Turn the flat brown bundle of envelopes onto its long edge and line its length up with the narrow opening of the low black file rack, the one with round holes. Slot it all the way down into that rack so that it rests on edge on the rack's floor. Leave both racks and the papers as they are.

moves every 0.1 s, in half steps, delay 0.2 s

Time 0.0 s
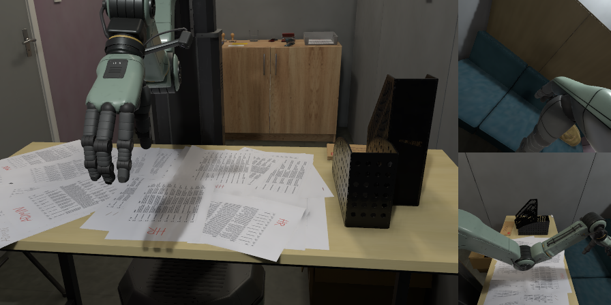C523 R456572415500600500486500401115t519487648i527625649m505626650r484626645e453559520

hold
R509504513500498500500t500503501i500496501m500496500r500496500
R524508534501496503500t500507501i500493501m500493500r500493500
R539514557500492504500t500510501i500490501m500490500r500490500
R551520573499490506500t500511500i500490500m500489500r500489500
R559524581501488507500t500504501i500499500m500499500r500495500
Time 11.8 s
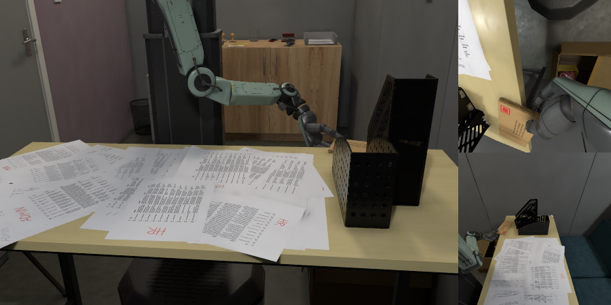C523 R586633581572500430500600500014t520537649i527572650m505569650r484568646e472579592

Ri500496501m500502500
Rt500502500i499500500m500499500r500499500
Rt501515496i499493497m500495498r500501500
Rt503529490i499486493m500491496
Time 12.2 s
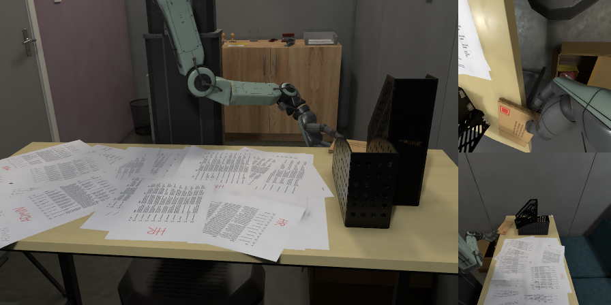C523 R586633581572500430500600500013t520537649i527568651m505570650r484563646e472579592

Rt504537484i500480490m501489494
Rt504535485i500480491m501489495
Ri499479491m501488495r500499500
hold
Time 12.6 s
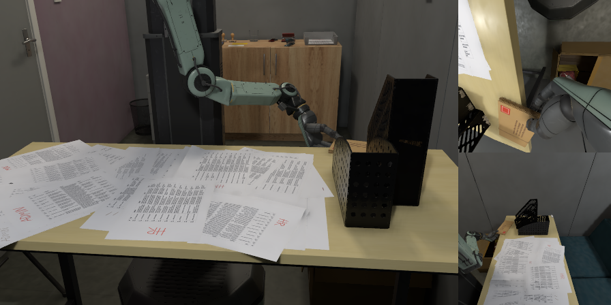C523 R586633581572500430500600500008t520541648i528568649m505569649r484564646e472579592

hold
hold
R500484500
R501466503
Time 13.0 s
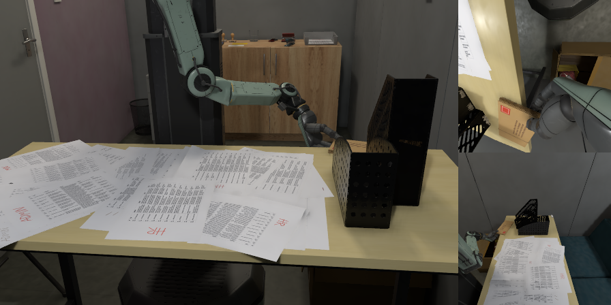C523 R586633581572500430500600500008t519541648i526568650m506568650r484563646e472579592

R504444506501502494500
R507426508502502486500
R512414508504502478500
R513406506505504471500
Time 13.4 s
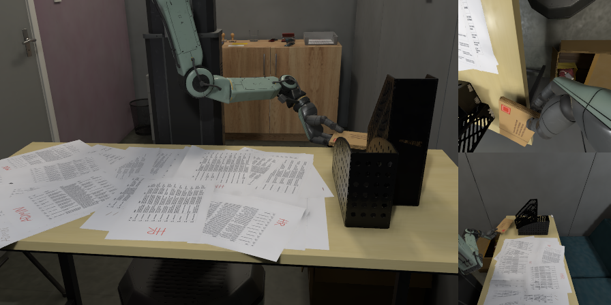C523 R586621582572498430505600502008t519541648i526568650m506568650r484563646e470579591

R509404504507506468500
R503404499508508466500
R493410492508512466500
R487416489509514467500
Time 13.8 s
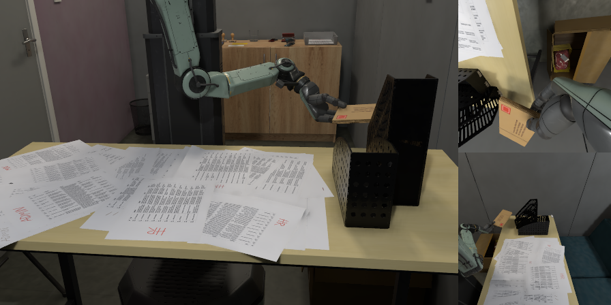C523 R588603583568488427524597507008t519541648i526568650m506568650r484563646e468580591

R484424483509514467500
R482430478510516469500
R479438474510518469500
R481444471512518470500
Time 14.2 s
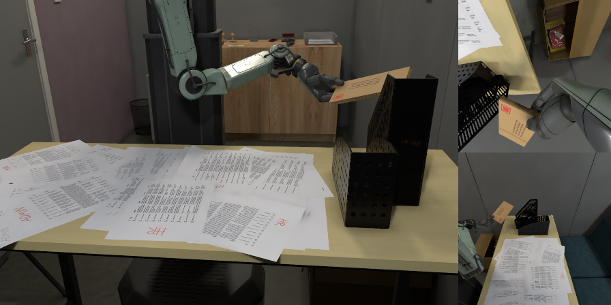C523 R585584579556479420548587511008t519541648i526568650m506568650r484563646e465580590

R481450466512518470500
R480454464512518470500
R481462460514516471500
R485466457516516472500
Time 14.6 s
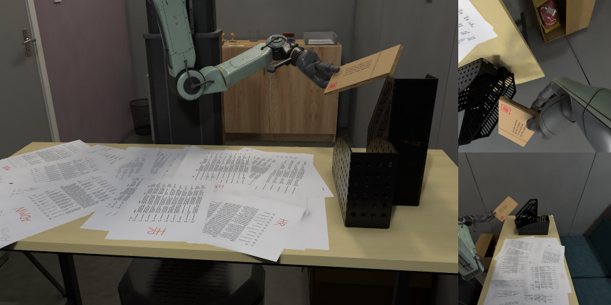C523 R579571571537478410569571511008t519541648i526568650m506568650r484563646e463581589

R487470454515518474500
R488474450517518475500
R491478449517516473500
R495482446517516473500
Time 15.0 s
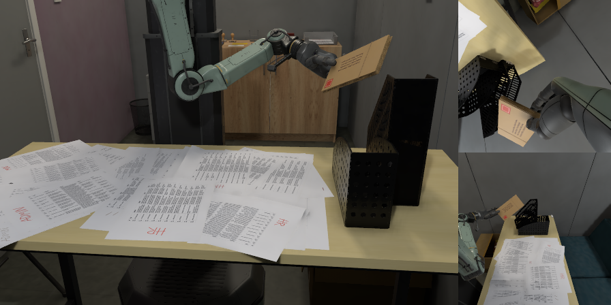C523 R575565562523483404582556510008t519541648i526568650m506568650r484563646e463581588

R496486443517516475500t503534485m500487493
R500488440519514474500
R503492437519514474500
R505494434519514474500
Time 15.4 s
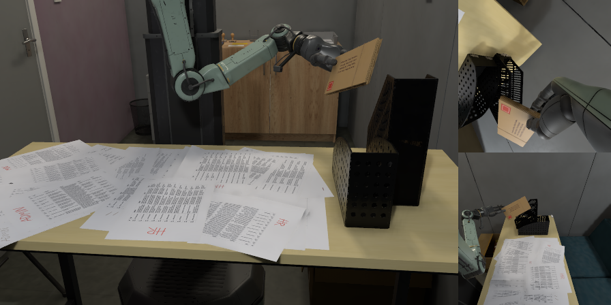C523 R574562549508494401593537506007t519541648i526568650m505568650r484563646e464580587

R507496430519512474500
R510496429521512475500
R511496426521512475500
R513498426518510476500
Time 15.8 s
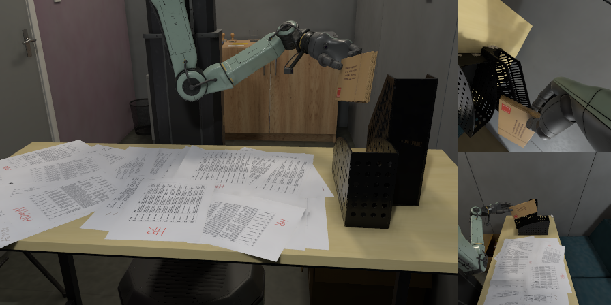C523 R574561534498509400599517500007t519541648i526568650m504568649r484563646e467580585

R512498443514508480500
R507498463511506487500
R503500484
hold
